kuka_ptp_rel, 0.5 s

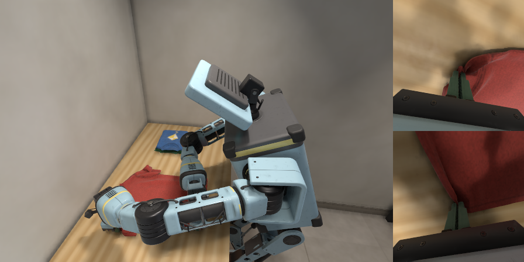R joints 91 -16 -101 89 -111 88 108, 270 155 794, -1 -5 -100, -1 -100 5, 3. L joints 107 23 -111 59 -81 65 40, 620 212 796, 1 -4 -100, 10 -99 4, 4. Torso joints 432. Base. Camera 205 697 1650, 11 -84 -54, -99 -14 1

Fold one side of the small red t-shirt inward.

R: PTP_REL {A1 0.47, A2 2.90, A3 0.95, A4 5.18, A5 -2.02, A6 -2.00, A7 1.78}
R: GRIP(0.2)
L: PTP_REL {A1 2.74, A2 -0.11, A3 -0.66, A4 3.11, A5 -1.33, A6 1.87, A7 2.54}
L: GRIP(1.4)
